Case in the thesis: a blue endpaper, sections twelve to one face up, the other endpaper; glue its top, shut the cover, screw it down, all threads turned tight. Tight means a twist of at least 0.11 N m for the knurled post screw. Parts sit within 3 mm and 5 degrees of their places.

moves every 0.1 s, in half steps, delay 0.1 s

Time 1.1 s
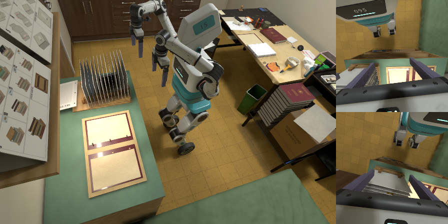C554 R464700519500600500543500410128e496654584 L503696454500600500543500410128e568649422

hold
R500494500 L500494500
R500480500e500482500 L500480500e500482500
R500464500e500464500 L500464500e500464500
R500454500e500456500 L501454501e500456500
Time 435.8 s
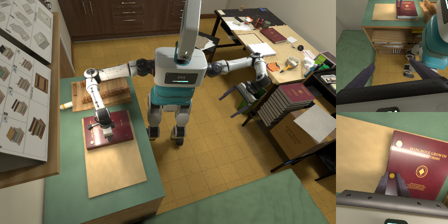C554 R433774388500600500452500588028e403708457 L613725429443580482457490590128e670688512

R500500500500390500500
R500500500499390499500
R500500500499390499500
R500500500500398500500
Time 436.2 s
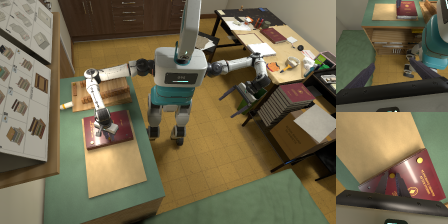C554 R433774388500600500403500524028e403709457 L613725429443580482457490590128e670688512

R500500500500436500500
R500500500500478500500
hold
R500500500500500500473
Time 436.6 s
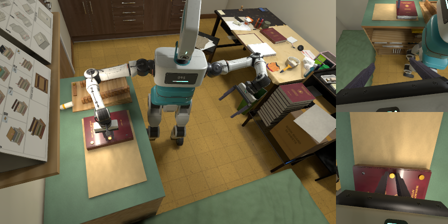C554 R433774388500600500403500475028e403709457 L613725429443580482457490590128e670688512

hold
hold
hold
hold
hold
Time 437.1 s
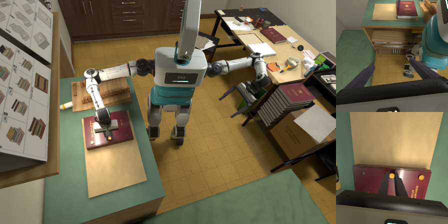C554 R433774388500600500403500475018e403709457 L613725429443580482457490590128e670688512

R500500500500508500500
R500498500500546500500
R500498500500588500500
R501496499500606500500
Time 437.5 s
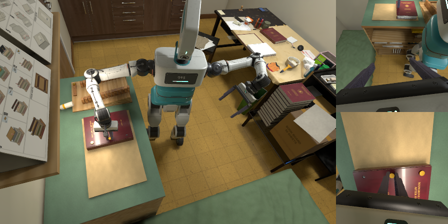C554 R433774388500600500400500499018e403709457 L613725429443580482457490590128e670688512

R501496499500610500500e500494497
R501496499500610500500
R500496500500610500500
R500496500500610500500
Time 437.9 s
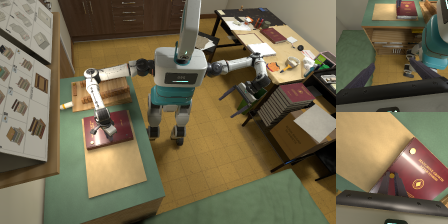C554 R433774388500600500431500573018e403708457 L613725429443580482457490590128e670688512

R501496499500610500500
R501496499500610500500
R501496499500610500500
R501496499500610500500
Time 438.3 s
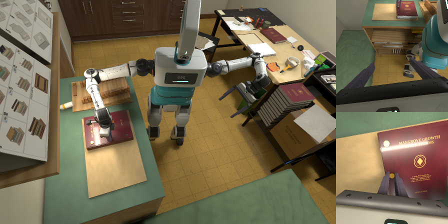C554 R433774388500600500508500600018e403709457 L613725429443580482457490590128e670688512

R501496499500610500500
R501496499500610500500
R501496499500610500500
R501496499500610500500e500494497
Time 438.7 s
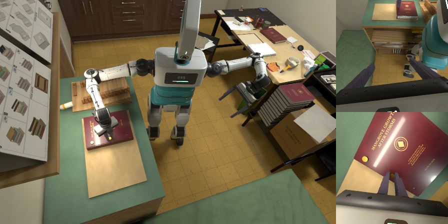C554 R433774388500600500579500561018e403709457 L613725429443580482457490590128e670688512

R501496499500610500500
R501496499500610500500
R501496499500610500500
R501496499500610500500
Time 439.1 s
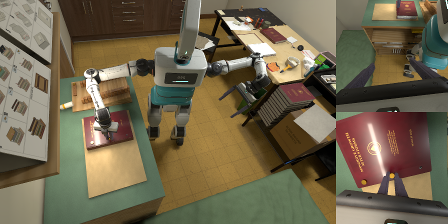C554 R433774388500600500599500483018e403709457 L613725429443580482457490590128e670688512

R501496499500610500500
R501496499500610500500
R500496500500610500500
R500496500500610500500
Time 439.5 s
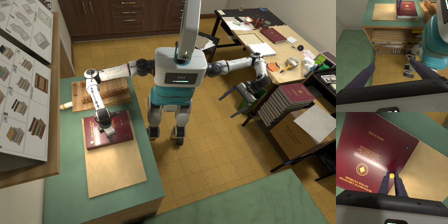C554 R433774388500600500554500416018e403709457 L613725429443580482457490590128e670688512

R500496500500610500500
R500496500500610500500e499494501
R500496500500610500500
R500496500500610500500
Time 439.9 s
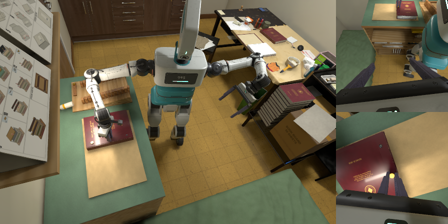C554 R433774388500600500474500403018e403709457 L613725429443580482457490590128e670688512

R500496500500604500500
R500496500500564500500
R500496500500522500500
hold
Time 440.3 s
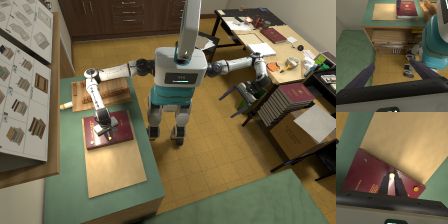C554 R433774388500600500424500435018e403709457 L613725429443580482457490590128e670688512

hold
R500496500500500500510
hold
hold
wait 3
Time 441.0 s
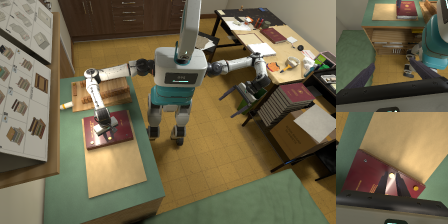C554 R433774388500600500424500435028e403709457 L613725429443580482457490590128e670688512

R501502501501492501500
R501502501501454501500
R500500500500412500500
R500500500500394500500
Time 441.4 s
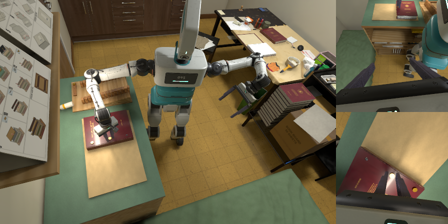C554 R433774388500600500434500425028e403709457 L613725429443580482457490590128e670688512

R500500500500390500500
R500502500500390500500
R500502500500390500500
R500500500500390500500e499496501
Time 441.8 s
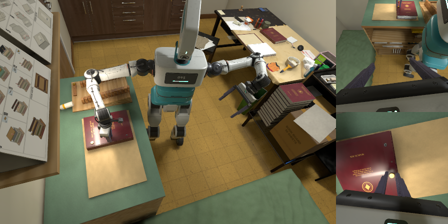C554 R433774388500600500510500400028e403709457 L613725429443580482457490590128e670688512

R500500500500390500500
R500500500500390500500
R500500500500390500500
R500500500500390500500
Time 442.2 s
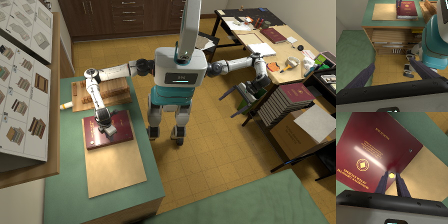C554 R433774388500600500580500440028e403709457 L613725429443580482457490590128e670688512

R500502500501390501500
R500502500501390501500
R500500500500390500500
R500500500500390500500e497492503
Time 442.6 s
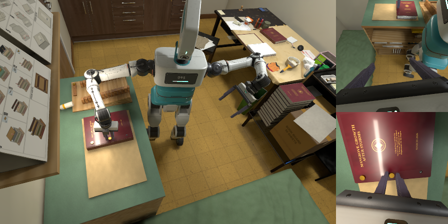C554 R433774388500600500598500519028e403710457 L613725429443580482457490590128e670688512

R500500500500390500500
R500498500500390500500
R500500500500390500500
R500500500500390500500
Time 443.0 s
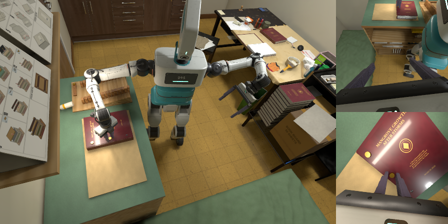C554 R433774388500600500552500586028e403709457 L613725429443580482457490590128e670689512

R500500500500390500500
R500500500500390500500
R500500500500390500500
R500500500500390500500
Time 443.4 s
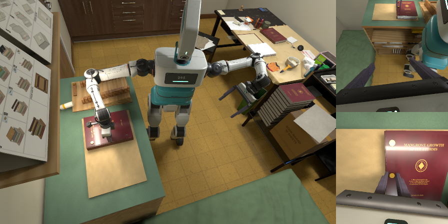C554 R433774388500600500471500596028e403709457 L613725429443580482457490590128e670689512

R500500500500390500500
R500500500500390500500
R500500500500390500500e499492501
R500500500500390500500
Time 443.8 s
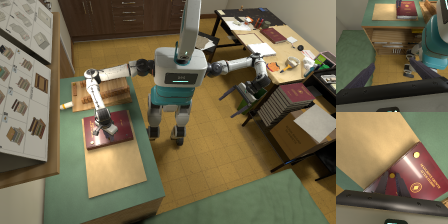C554 R433774388500600500410500543028e403709457 L613725429443580482457490590128e670689512

R500500500499398499500
R500500500500436500500
hold
hold
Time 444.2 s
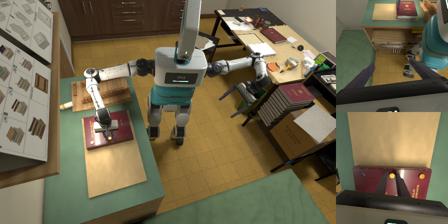C554 R433774388500600500403500476028e403708457 L613725429443580482457490590128e670688512

R500500500500500500473
hold
hold
hold
hold
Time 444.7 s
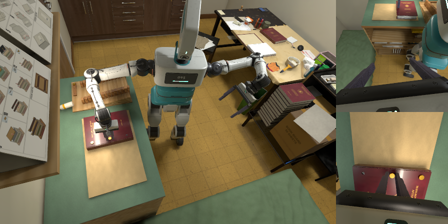C554 R433774388499600500403499475018e403708457 L613725429443580482457490590128e670688512

hold
R500500500501508499500
R500500500501546499500
R500498500500588500500
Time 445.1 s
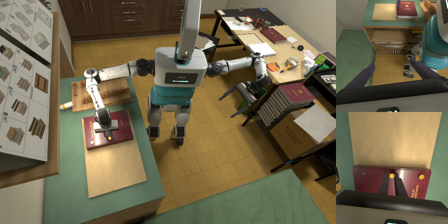C554 R433774388500600500402500482018e403708457 L613725429443580482457490590128e670688512

R500498500499606499500
R500496500500610500500
R501496501500610500500
R501496501500610500500
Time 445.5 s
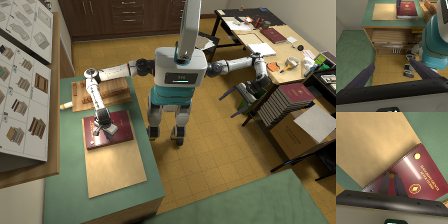C554 R433774388500600500418500557018e403709457 L613725429443580482457490590128e670688512

R503496500500610500500
R501496499500610500500
R501496499500610500500
R501496499500610500500e500494497
